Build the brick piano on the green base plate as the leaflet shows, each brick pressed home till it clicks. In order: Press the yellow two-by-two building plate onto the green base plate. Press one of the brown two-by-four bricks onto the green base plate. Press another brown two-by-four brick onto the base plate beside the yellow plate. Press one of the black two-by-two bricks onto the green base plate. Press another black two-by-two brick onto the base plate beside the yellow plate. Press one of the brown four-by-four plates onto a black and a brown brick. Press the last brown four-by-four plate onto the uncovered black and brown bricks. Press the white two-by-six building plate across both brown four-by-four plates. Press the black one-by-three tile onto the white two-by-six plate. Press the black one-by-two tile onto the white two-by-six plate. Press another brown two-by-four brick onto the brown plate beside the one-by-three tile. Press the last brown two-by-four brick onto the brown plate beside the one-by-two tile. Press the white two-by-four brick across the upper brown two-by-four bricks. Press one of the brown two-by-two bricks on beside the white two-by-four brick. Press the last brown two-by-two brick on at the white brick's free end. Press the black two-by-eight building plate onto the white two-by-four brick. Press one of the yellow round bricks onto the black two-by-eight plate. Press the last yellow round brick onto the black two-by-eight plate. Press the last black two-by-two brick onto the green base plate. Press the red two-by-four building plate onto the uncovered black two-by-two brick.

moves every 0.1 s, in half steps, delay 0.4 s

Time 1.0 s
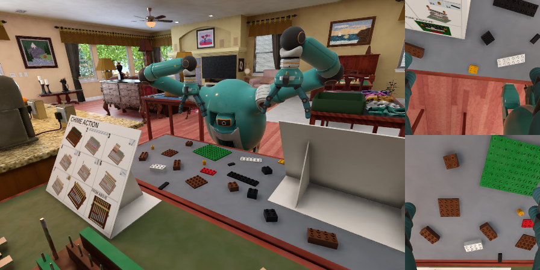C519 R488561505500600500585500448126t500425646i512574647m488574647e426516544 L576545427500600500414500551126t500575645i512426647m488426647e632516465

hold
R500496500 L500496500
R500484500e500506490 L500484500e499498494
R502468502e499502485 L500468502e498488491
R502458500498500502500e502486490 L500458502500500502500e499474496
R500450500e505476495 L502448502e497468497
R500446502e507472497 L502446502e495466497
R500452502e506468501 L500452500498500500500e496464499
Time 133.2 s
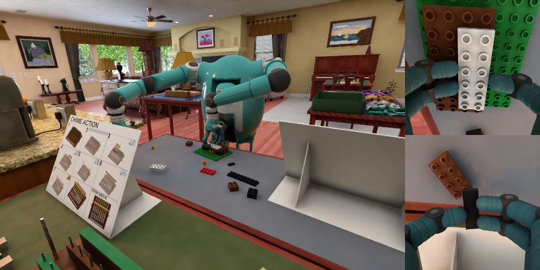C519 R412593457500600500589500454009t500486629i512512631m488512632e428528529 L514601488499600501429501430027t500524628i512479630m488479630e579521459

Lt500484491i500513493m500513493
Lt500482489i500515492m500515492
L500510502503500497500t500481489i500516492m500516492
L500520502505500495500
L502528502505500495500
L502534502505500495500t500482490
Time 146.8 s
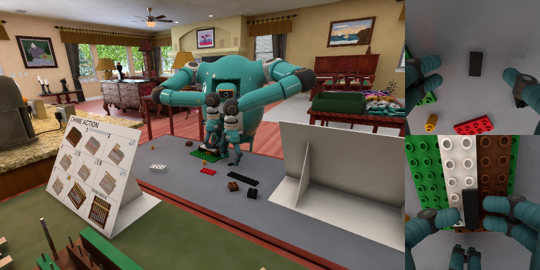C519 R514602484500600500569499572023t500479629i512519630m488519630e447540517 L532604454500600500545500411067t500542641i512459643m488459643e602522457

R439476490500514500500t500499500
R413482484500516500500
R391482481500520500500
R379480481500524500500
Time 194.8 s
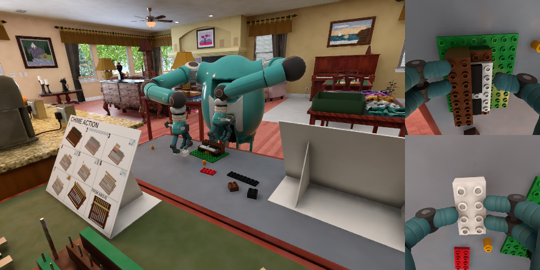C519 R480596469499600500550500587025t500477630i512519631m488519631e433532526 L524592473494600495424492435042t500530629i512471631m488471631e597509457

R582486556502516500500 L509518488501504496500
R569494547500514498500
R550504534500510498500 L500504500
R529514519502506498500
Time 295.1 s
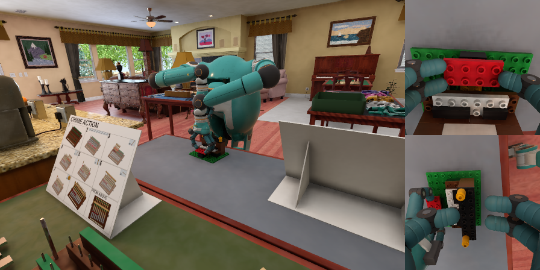C519 R502571505500600500568500574025t500478629i512520631m488520631e439523543 L500601474499600499426500568053t500536633i512466634m488466634e569518463

L500510500498500498500t500491497i500507499m500507499
L500514500497500497500t500487496i500510498m500510498
L500516500497500497500t500487495
L500516500i500511497m500511497
L500518500498500498500t500487496
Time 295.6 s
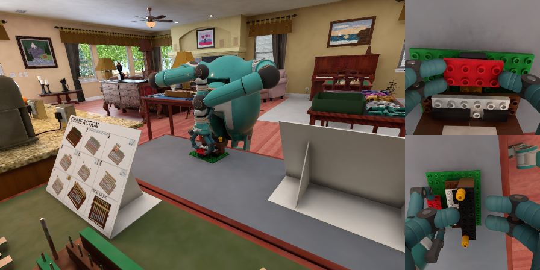C519 R502571505500600500568500574025t500478629i512520631m488520631e439523543 L500602474500600499426501568053t500535633i512465634m488465634e568518463

L502520500
L502520498
hold
hold
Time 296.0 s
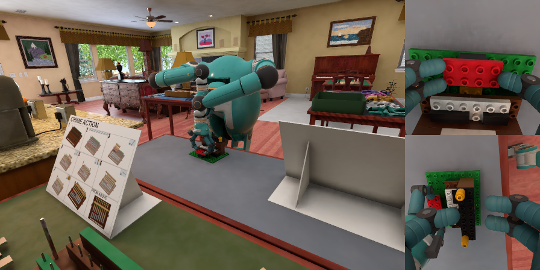C519 R503571505500600500568500574025t500478629i512520631m488520631e439523543 L500603474501600497427503568053t500535632i512465634m488465634e567518463

L502512498502500500500
L502506498504500501500t500491498i500509498m500509498
L502502498504500501500t500497500i500503500m500503500e504496499
L502500498t500500501i500499501m500499501e504492499
L500496498502500502500t500501503i500497504m500497504
L500494500t500502504i500496505m500496505
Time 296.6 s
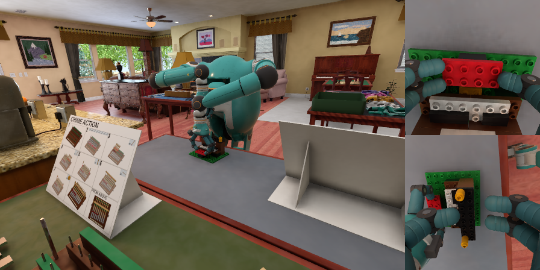C519 R502572505501600500568499574025t500478629i512520631m488520631e439523543 L500603474501600497427502568053t500535632i512465633m488465633e568518463

L500496500i500496504m500496504
Li500499503m500499503
Li500500501m500500501
Lt500502501
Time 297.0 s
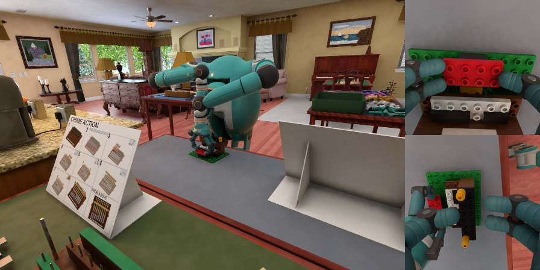C519 R502571505500600500568500574025t500478629i512520631m488520631e439523543 L500602474499600499427500568056t500536634i512463636m488463636e569517463

L500500500i500501500m500501500
L500490500
L500476498t500498498i500505494m500505494
L498456491t500495493i500505493m500505493
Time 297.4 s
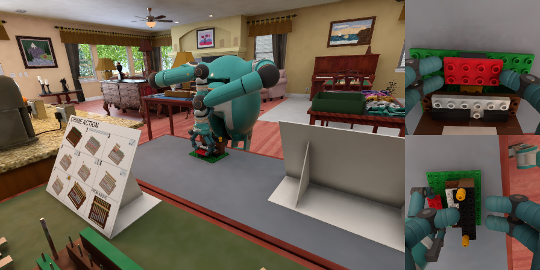C519 R502571505500600500568500574025t500478629i512520631m488520631e439523543 L500602474499600499427500568060t500538637i512461639m488461639e569517463

L494438482i500505493m500505493
L491422467500500498500i500505496m500505496
L488416454t500499498i500504498m500504498
L486422456t500499498
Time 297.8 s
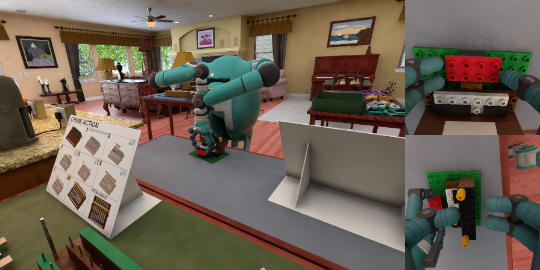C519 R502571505500600500568500574025t500478629i512520631m488520631e439523543 L500598474499600499426500568056t500538636i512464636m488464636e570514462

L488436462t500498499
L494456474t500497500i500501500m500501500
L495472485t500499502i500502500m500502500
L498488491t500496501i500505499m500505499
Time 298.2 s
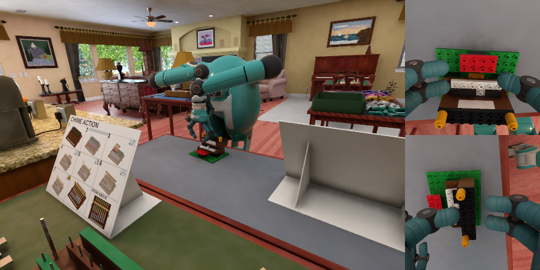C519 R502571505500600500568500574025t500478629i512520631m488520631e439523543 L498580466500600499426500568047t500534630i512470631m488470631e570506463

Lt500497500i500501500m500501500
Lt500494497i500503499m500503499
Lt500500499i500498500m500498500
Lt500502500
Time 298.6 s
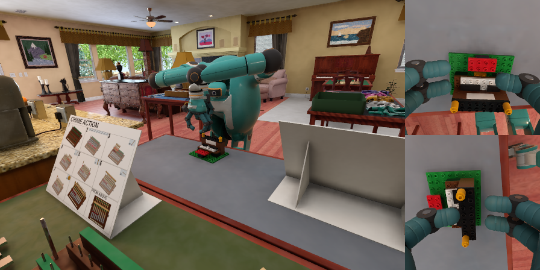C519 R502571505500600500568500574025t500478629i512520631m488520631e439523543 L497571461500600499426500568043t500532630i512471631m488471631e570503463

hold
hold
hold
L500500500502500500500
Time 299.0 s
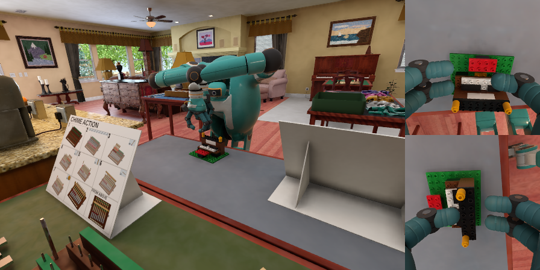C519 R502571505500600500568500574025t500478629i512520631m488520631e439523543 L497571461500600499426500568038t500528629i512473630m488473630e570503463

hold
hold
hold
hold
hold
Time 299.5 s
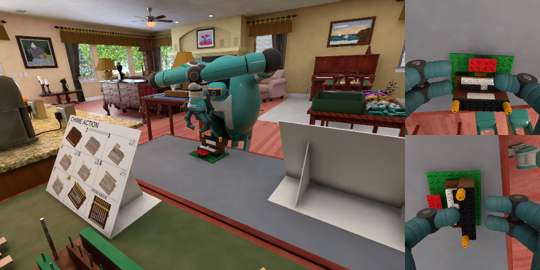C519 R502571505500600500568500574025t500478629i512520631m488520631e439523543 L497571461500600500426500568041t500530629i512472630m488472630e570503463

hold
hold
hold
hold
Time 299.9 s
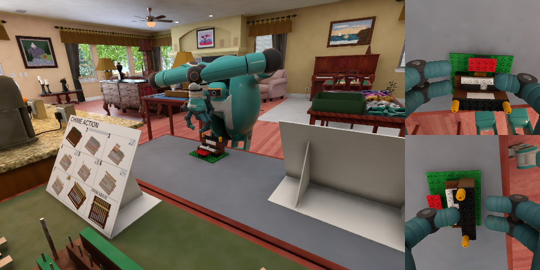C519 R502571505500600500568500574025t500478629i512520631m488520631e439523543 L497571461500600500426500568041t500530629i512472630m488472630e570503463

hold
hold
hold
hold
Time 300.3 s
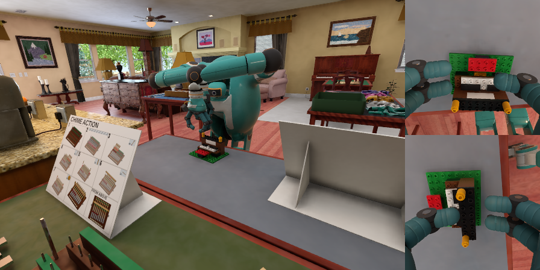C519 R502571505500600500568500574025t500478629i512520631m488520631e439523543 L497571461500600500426500568041t500530629i512472630m488472630e570503463

done
